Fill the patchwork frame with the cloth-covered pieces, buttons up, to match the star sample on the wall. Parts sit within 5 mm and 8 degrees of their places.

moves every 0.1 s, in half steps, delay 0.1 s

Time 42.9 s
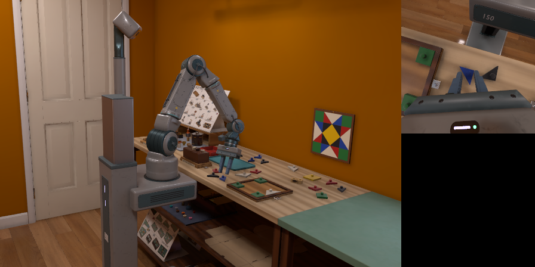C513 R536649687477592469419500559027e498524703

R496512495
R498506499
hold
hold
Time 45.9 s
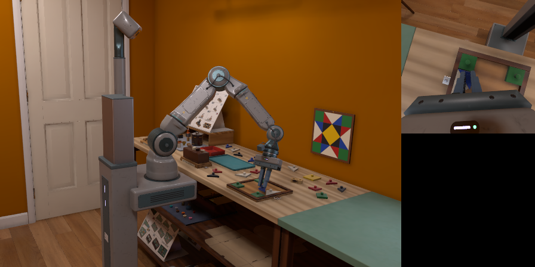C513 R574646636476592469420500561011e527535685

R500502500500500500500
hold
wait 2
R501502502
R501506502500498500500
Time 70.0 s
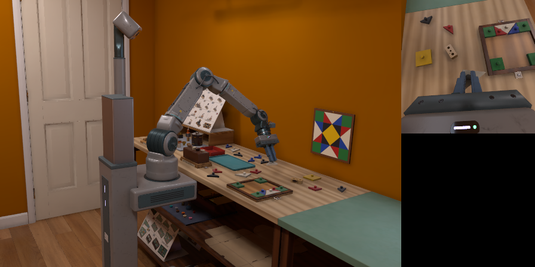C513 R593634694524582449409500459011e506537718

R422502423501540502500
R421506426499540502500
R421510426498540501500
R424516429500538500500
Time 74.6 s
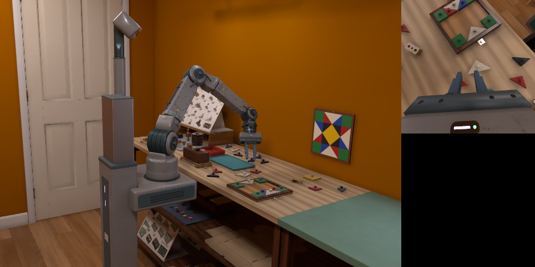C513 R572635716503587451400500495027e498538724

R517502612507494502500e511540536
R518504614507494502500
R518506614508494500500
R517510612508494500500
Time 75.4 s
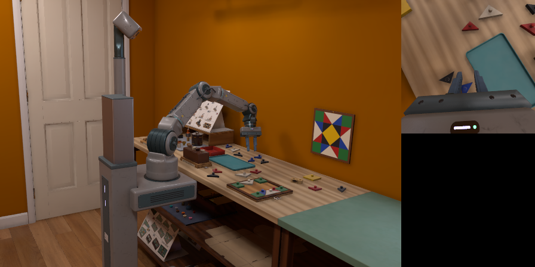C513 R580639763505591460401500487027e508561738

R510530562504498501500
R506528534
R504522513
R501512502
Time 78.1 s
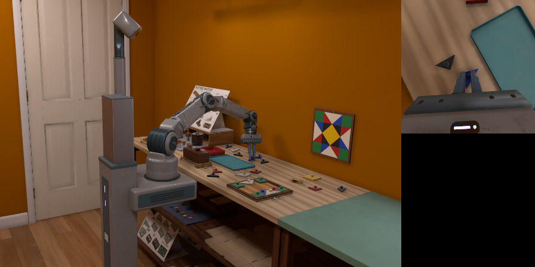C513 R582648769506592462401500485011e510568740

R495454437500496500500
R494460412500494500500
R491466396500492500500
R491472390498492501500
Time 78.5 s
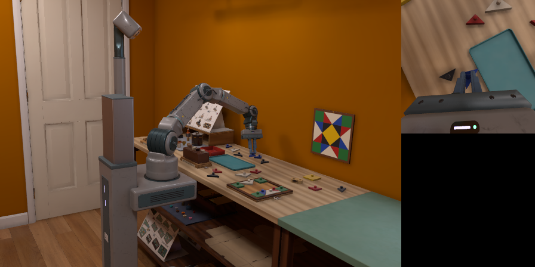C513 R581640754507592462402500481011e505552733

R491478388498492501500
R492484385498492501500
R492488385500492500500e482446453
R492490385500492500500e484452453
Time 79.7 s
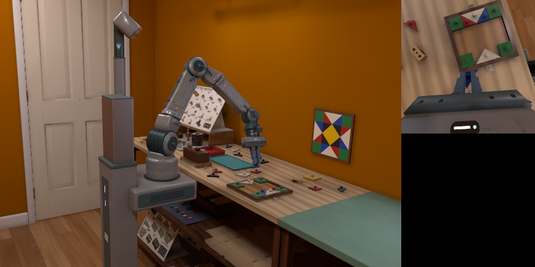C513 R575636684514592464406500465011e500525704

R494534431
R495540457
R499534482e521518514
R500524494
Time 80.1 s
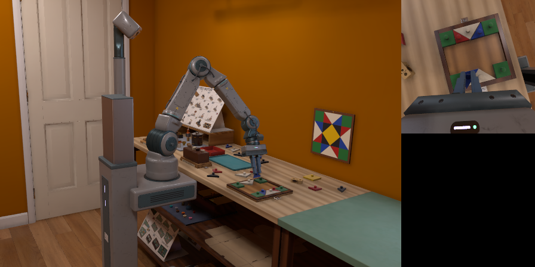C513 R573643668514592464407500462011e505526700

R500512500
R500506500
hold
hold
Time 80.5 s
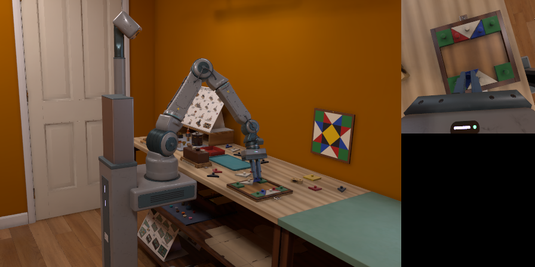C513 R574646668515592464407500462011e506527701

hold
R500504500
R502508501
R502512501
R500512500500498500500
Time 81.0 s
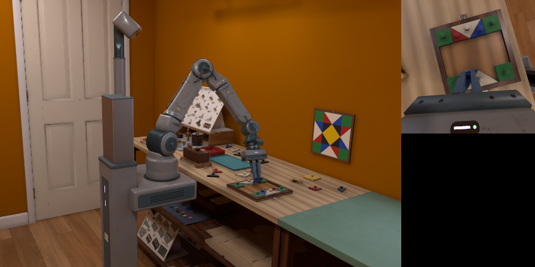C513 R574647668515592464407500462011e507528702

R499510502
R498506507
R499504509
R498504507
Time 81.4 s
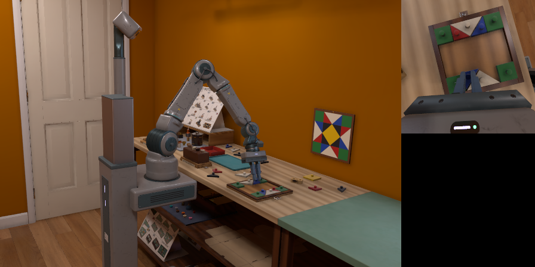C513 R574649669515592464408500462011e508529702

R499504502
R500506500
hold
hold
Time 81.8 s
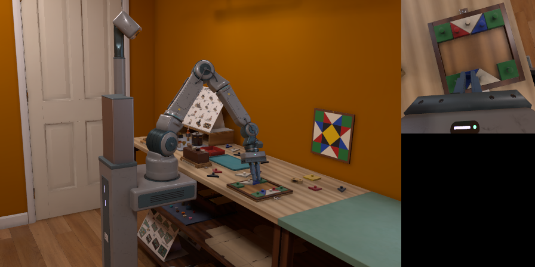C513 R573650669515592464408500462011e508529703

R500502500500500500510
R500502500500500500508
hold
hold
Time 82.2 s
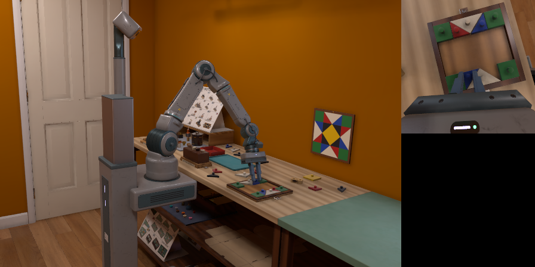C513 R573650669515592464408500462019e508530703

R500498500
R500488500
R501476502
R498466513
R497462532500496500500
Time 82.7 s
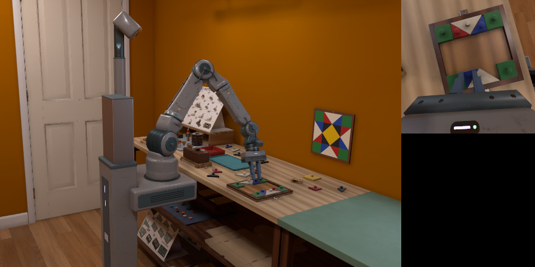C513 R573647670515592464408500462019e505527702

R494464562500488500500
R493468588500480500508
R493476607500472500500
R493482613500468500500
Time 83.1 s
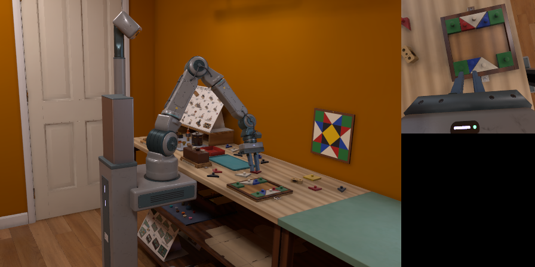C513 R572639685519592466412500452028e497524703

R491488614500466500500e467500523
R491488614500464500500e472502525
R491492614500464500500
R491492616500464500500
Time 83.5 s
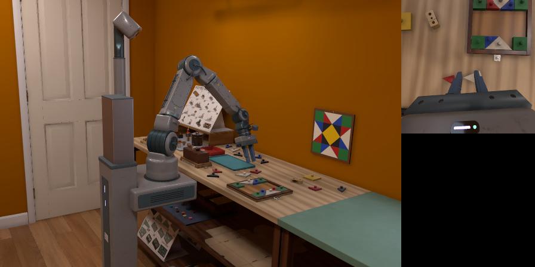C513 R571637706526592471425500434027e492524707

R491496616500464500500
R491496616502466499500
R491496616502466499500
R491496614500464500500
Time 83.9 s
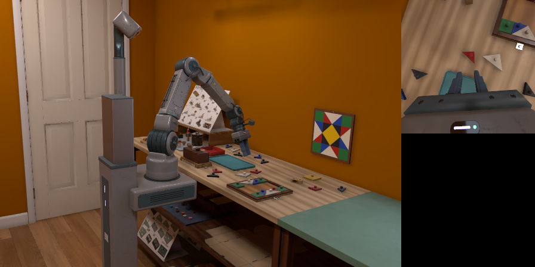C513 R569636731533592478445500417027e490526712

R489500614500464500500e497522532
R489500616501464502500e498524534
R489500616502466501500
R489502616502466499500
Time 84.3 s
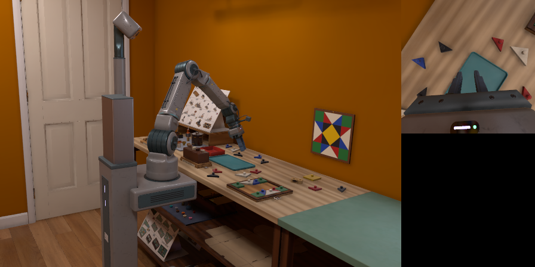C513 R567635758537592488472499404027e489531720

R489504616502464499500
R489504616500464500500
R491504614500464500500
R489506614502464499500
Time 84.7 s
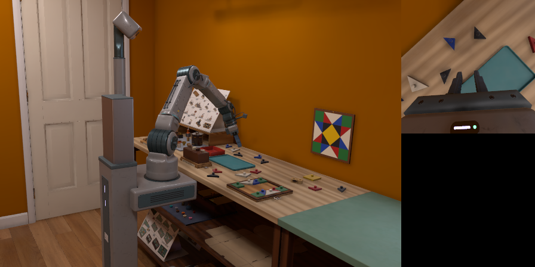C513 R565636783539592498497499400027e492539728

R487510615502466499500
R487512615502466499500
R490516612502468499500e516562545
R490518605502472499500
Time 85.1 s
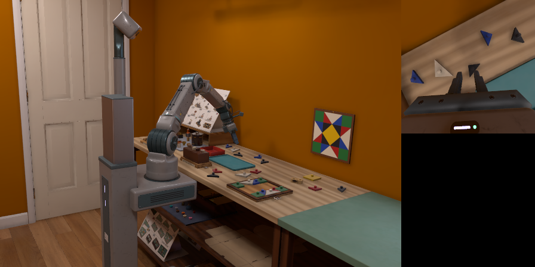C513 R562638808538592508522499403027e496551736

R491522588500480500500
R495526564500488500500
R498524536
R498520515
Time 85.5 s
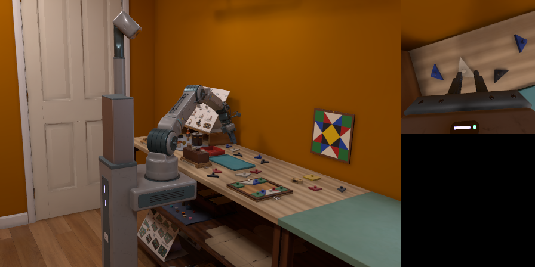C513 R561642824537592512534499406027e499562743

R499510504
R500504500
hold
hold
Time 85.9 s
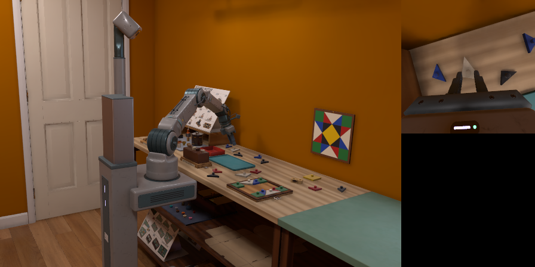C513 R560645826537592513535499406027e499565744

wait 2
R504510501
R507520502
R511526501
R509526501
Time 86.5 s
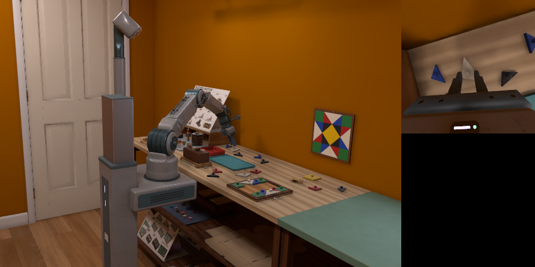C513 R561648826537592513535499406027e500567745

R507520502
R505512503502498499500
hold
hold
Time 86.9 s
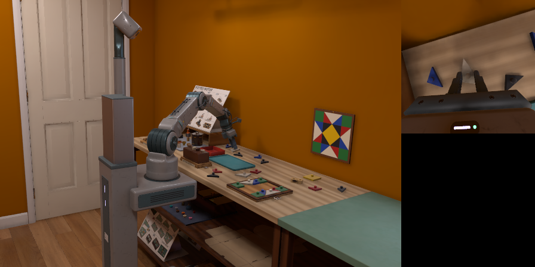C513 R563651826537592514535500406027e501569745

R500500500
R500500500500500500472
R500500500
hold
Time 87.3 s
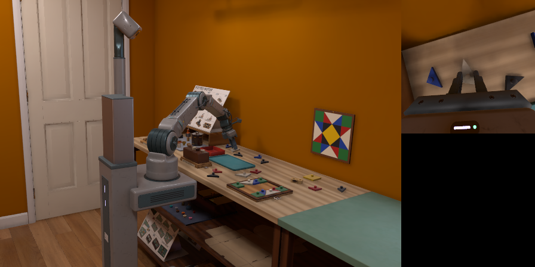C513 R563651826537592514535500406012e501569745

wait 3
R500490500
R499480498
R501468483500502500500
R500462465500504500500
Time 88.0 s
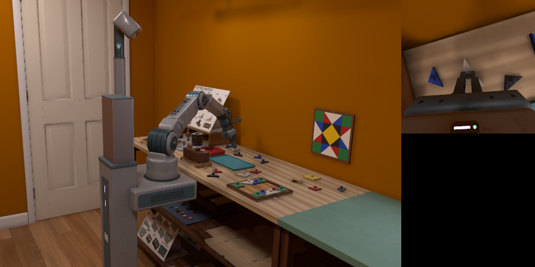C513 R563649826537592514535500406012e501566744

R502462437500512500500
R501468414498520501500
R500474398498528501500
R500476391500534500500e469432461
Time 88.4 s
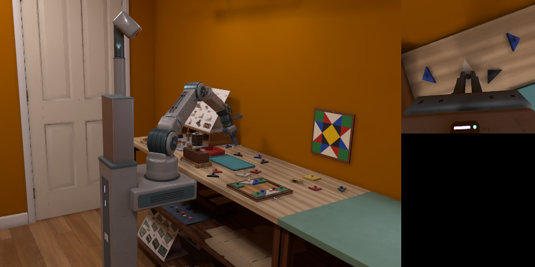C513 R563642811538592510525500403012e497550736

R501480387500536500500e467440462
R500484385498538501500e472448463
R500488385498538501500e476454463
R501488387498538501500e479458465
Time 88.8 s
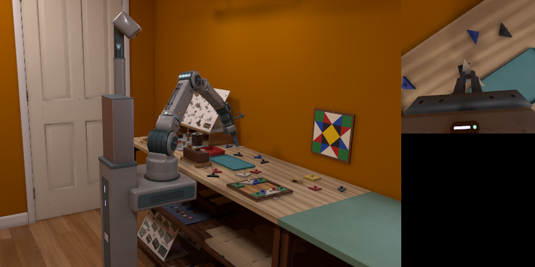C513 R563638790539592501502501400012e492541730

R500490385498536501500e479462467
R500492385498536501500
R500492385498538501500
R501492387498538501500
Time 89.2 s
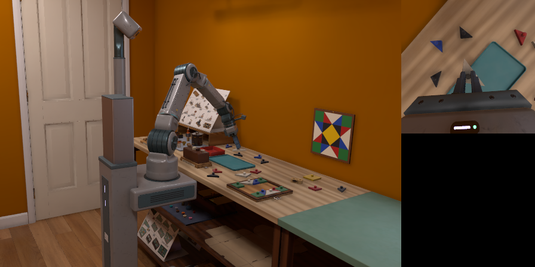C513 R563636763538592489472500404012e487530720

R499494387500538500500
R499496385500538500500
R499496385498536501500
R499496387498536501500e493482471
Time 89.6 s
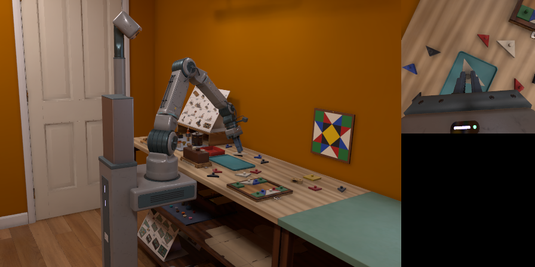C513 R562635739533592480447501415012e486525712

R499496387498538501500e496484472
R497498388500538500500e499484471
R499498385500536500500e504486472
R497498386498536501500
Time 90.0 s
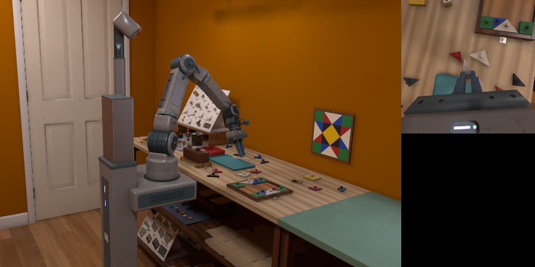C513 R562634715526592472426501433012e485521706

R497500388498536501500
R498502390500536500500
R497502388500538500500
R497504388498538501500
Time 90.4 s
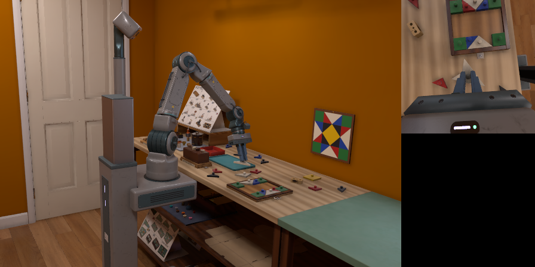C513 R561634694519592466412500452012e487520701

R497506388498536501500
R497506388500536500500
R497508388500536500500
R496512390500534500500e539510492
